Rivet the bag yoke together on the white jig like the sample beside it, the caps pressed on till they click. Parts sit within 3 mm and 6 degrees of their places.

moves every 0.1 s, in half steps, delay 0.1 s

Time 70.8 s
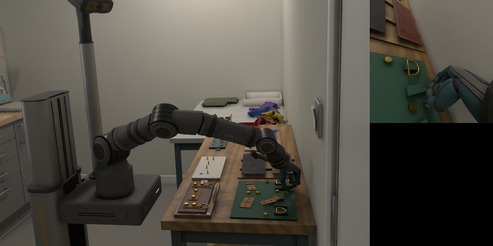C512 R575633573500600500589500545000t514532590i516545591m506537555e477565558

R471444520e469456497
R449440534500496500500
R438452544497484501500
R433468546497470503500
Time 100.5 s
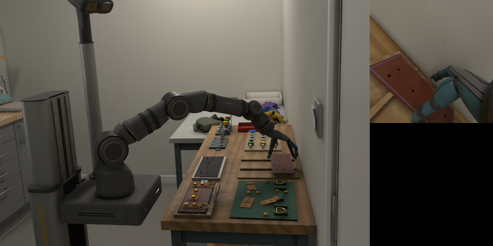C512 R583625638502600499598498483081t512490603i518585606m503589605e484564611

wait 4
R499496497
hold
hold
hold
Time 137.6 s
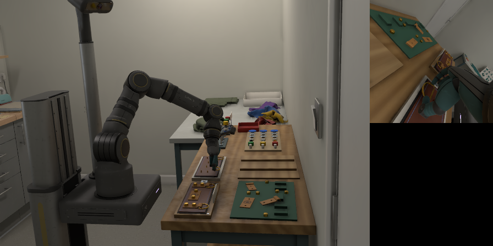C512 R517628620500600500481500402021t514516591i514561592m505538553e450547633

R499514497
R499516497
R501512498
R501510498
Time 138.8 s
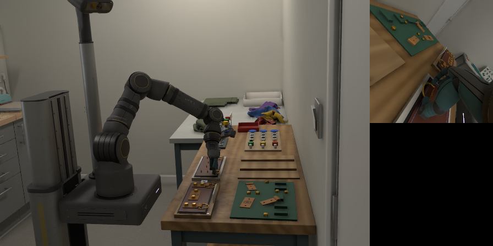C512 R517631620500600500481500402024t514514591i514562592m505538553e451548634

Ri499504499m500500505
Rt500500499m500500505
Rm500500504
Rm500499504
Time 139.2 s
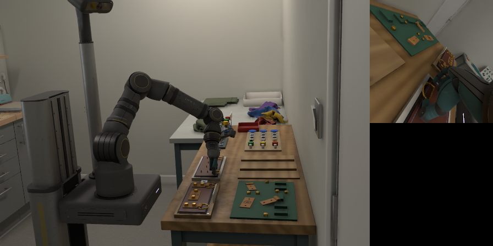C512 R517631620500600500481500402028t513511590i513568591m505537559e451548634

hold
Rm500500501
Rt500499500
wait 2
R504478491
R509460480501498498500t500502500i500497500
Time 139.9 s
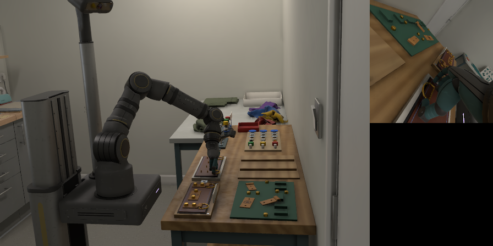C512 R517631620500600500481500402029t513511590i513568591m505537562e451548634

R521446453501494498500t500505500i500495500
R535450423500490496500
R549464397500484496500t501504500i501495500
R556478381499480493500
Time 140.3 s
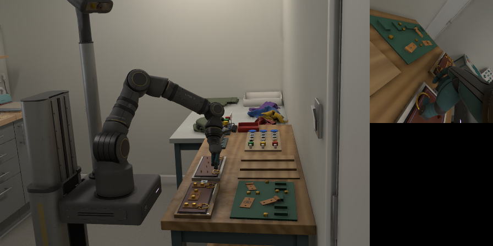C512 R521623612501600500485500401022t513515590i513563591m505537562e451544629

R560490373499478493500
R561496370499480493500t500501500
R561498370499480493500t500501500
R562498368499480493500
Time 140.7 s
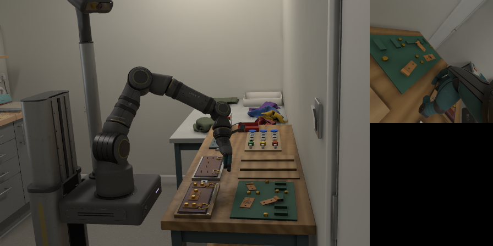C512 R529622596504600500494500400019t514517591i514561591m505537562e454543625

R562498368497480492500i500497499
R562500368497478492500t500501500i499500500
R561502370498476490500i500501500
R560504371498476490500
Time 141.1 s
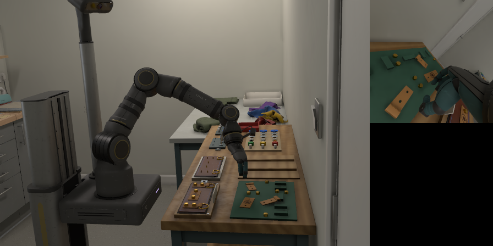C512 R540622573508600500507499400018t514518591i514560591m505537562e464544617

R556512381500480491500
R550522395499484493500
R536532424
R524536452
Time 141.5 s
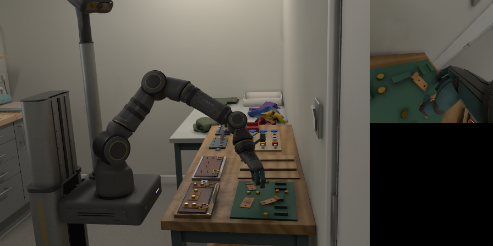C512 R549624554512599501518499402018t514518591i514561591m505537562e472547609

R513528477
hold
hold
hold
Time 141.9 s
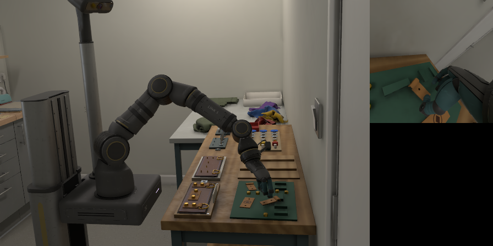C512 R551628550512599501519498402018t514518591i514561591m505537562e475549608

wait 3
R500500500
hold
hold
R498510499
R496520500503502499500
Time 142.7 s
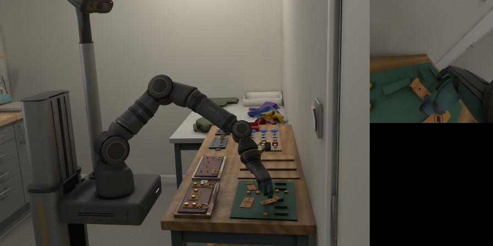C512 R551628550513599501519498402018t514518591i514561591m505537562e475549608

R496528500
R498528499504502500500
R498522499
R500516500
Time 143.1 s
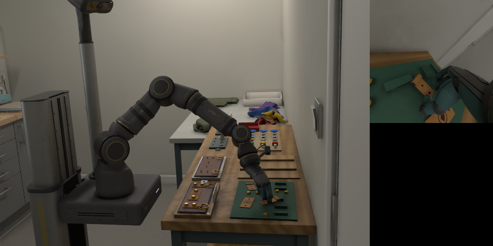C512 R551633551513599502518500402018t514518591i514561591m505537562e476551608

R500510500
hold
hold
Rt500503500i500497500
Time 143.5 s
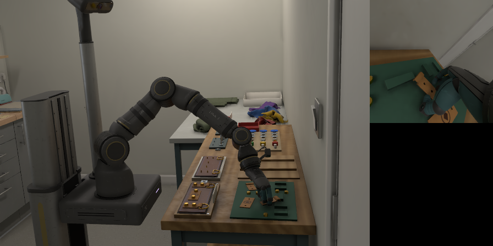C512 R551634551513599503518500402018t514518591i514561591m505537562e476551608

Rt500505500i500495500
hold
Ri501495500
Rt500498500i500499500
Rt500500499i500498499m500500499
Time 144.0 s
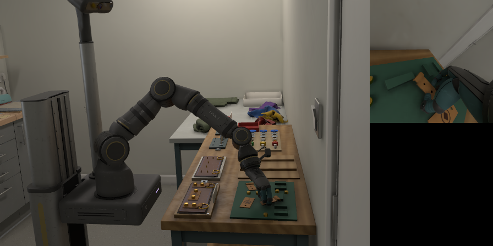C512 R551634551513599503518500402012t514522591i514557592m505537562e476551608

Rt500502498i500497498m500500497
Rt501504499i501496499
Rm500500497
Rm500500497
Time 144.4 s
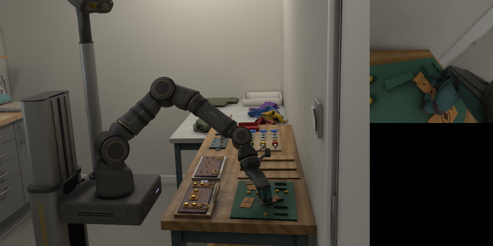C512 R551634551513599503518500402012t514522590i515556591m505537559e476551608

hold
Rm500500497
hold
R501500498
R501498498
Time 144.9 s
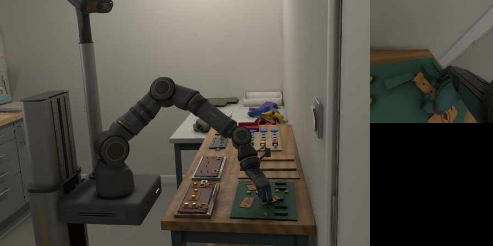C512 R551634551513599503518500402012t514522591i515556592m505537555e476551608

R500486500
R498468504
R492450518
R485438544
R475442574500504500500
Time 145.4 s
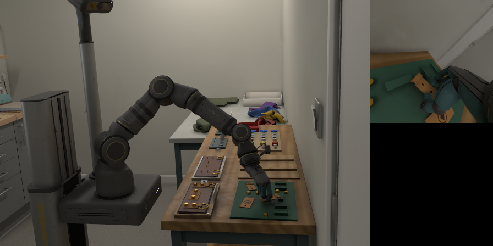C512 R550629552513599503518500402012t515522591i515556592m505537555e473548609

R467456602501510503500
R461474621500514504500
R457488630501514507500
R455494633501514507500
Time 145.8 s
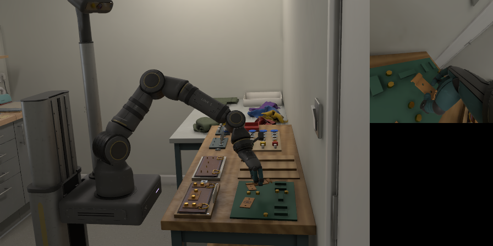C512 R545622568512599502513501401012t515522591i515556592m505537555e464544617

R455498633501512507500
R457498634502512505500
R457500634502512505500
R457500634502512505500
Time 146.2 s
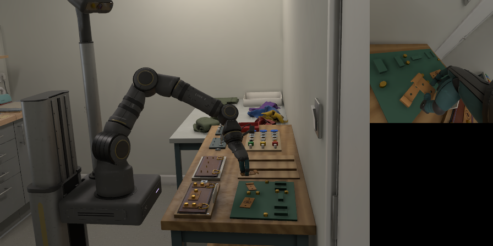C512 R538622589509600502506501400012t515522591i515556592m505537555e457543623

R456500631502512505500
R456500631500512504500
R455500633502512505500
R457500634502512505500
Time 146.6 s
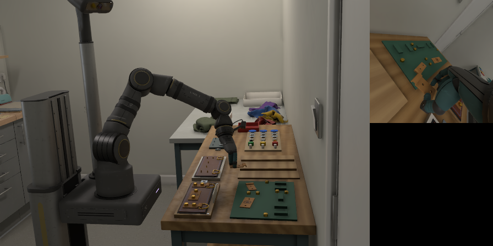C512 R531622610507600502500502400012t515522591i515556592m505537555e452545629

R457500634502512505500e485528542
R458500632501512507500e489534543
R456500631501512507500
R456500631501514507500
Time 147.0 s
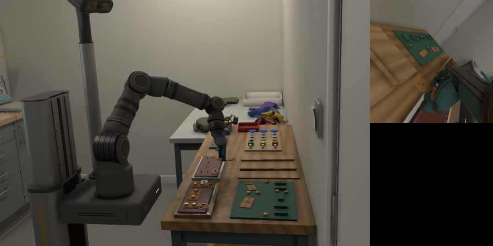C512 R525622629505600502494502400012t515522591i515556592m505537555e450548634

R456502631502516505500
R458506626502514505500
R463516615502510505500
R470526592
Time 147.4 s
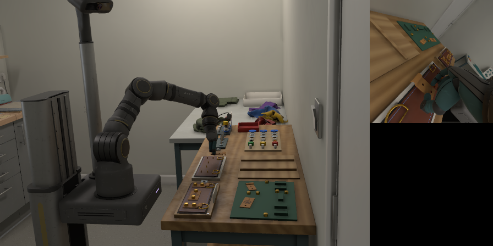C512 R517622653502600502485502401012t515522591i515556592m505537555e451557642

R478534563501504503500
R489530534
R496520514
hold
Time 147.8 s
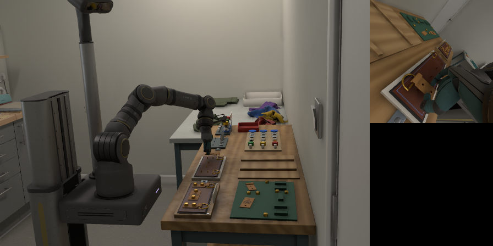C512 R513627663501600502483502402012t515522591i515556592m505537555e453562645

hold
R501500498
hold
R501500498501500498500
R499502497499502493500
R497506497498506486500
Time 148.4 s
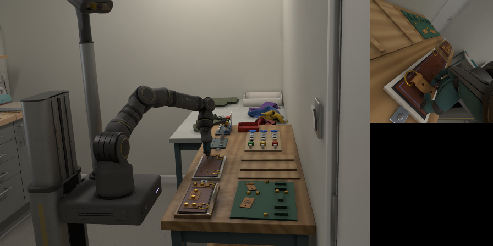C512 R513628664501600502482502402012t515522591i515556592m505537555e452562645

R497508497
R498508495500504491500
hold
R503502497
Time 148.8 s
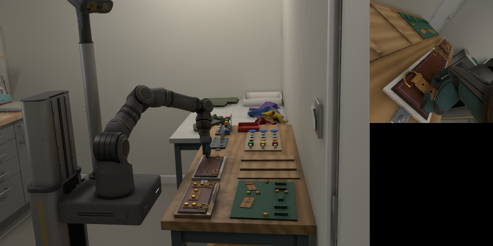C512 R513629663507600501480502402012t515522591i515556592m505537555e450562645

R502500501
R501502503
hold
R497502501
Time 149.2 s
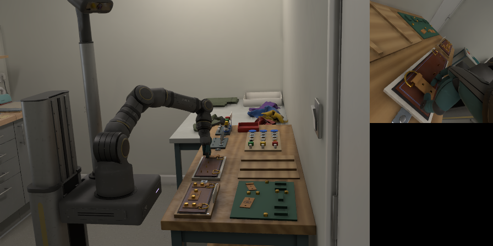C512 R513630664508600501480503402012t515522591i515556592m505537555e450562646

R496500498
R497502497
R500502496
R502506496
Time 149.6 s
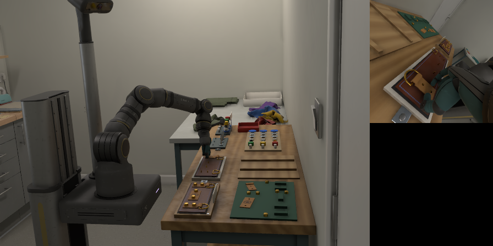C512 R513630664508600501480503402012t515522591i515556592m505537555e450562646

R503506497
R501506498t500504498i500495498m500501499
R501504498
Rt500503499i500496499
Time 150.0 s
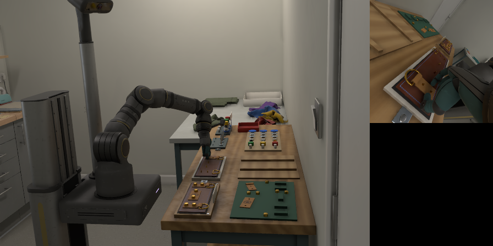C512 R513631664508600501480503402012t515522591i514556592m505537555e450562646

Rt500501500i501499500m500499500
Rt500499500i500501500m500499501
Rt500498500i500502500
Rt500497500i500503500
